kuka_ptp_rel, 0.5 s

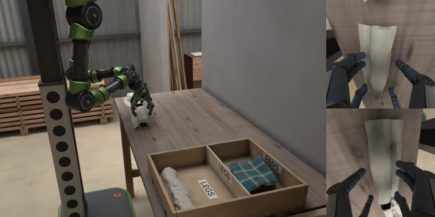R joints -40 -20 120 -25 -71 -129, 340 -41 55, -2 10 -99, -99 12 3, 68, tips 0 -43 146, 12 42 146, -12 42 147. L joints -29 -21 121 -10 -63 -154, 353 69 54, -5 -10 -99, 99 -13 -4, 67, tips 0 43 145, 12 -42 147, -12 -41 147. Torso joints 727. Base. Camera 67 -1649 685, 22 91 -35, 97 -25 -4

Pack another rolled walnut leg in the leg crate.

R: PTP_REL {A1 0.14, A2 -0.23, A3 -0.69, A4 -0.07, A5 0.89, A6 0.28}
R: GRIP(67.9)
L: PTP_REL {A1 -0.08, A2 -0.10, A3 -0.76, A4 -0.13, A5 0.84, A6 0.25}
L: GRIP(67.2)
